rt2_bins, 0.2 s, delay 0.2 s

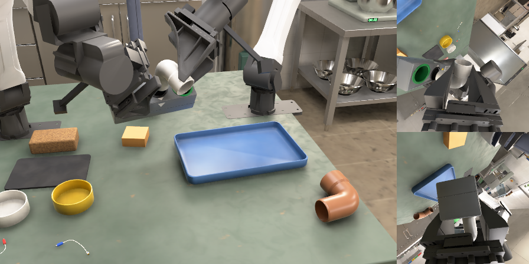R 232 -10 140, -49 68 -54, -84 -21 50, 50. L 295 70 204, 44 -73 -51, 63 -15 76, 36. Camera 899 -20 478, -84 15 -53, 18 98 0

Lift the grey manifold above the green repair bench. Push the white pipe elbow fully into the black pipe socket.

0 128 128 128 128 128 128 121 128 126 126 126 128 131 148
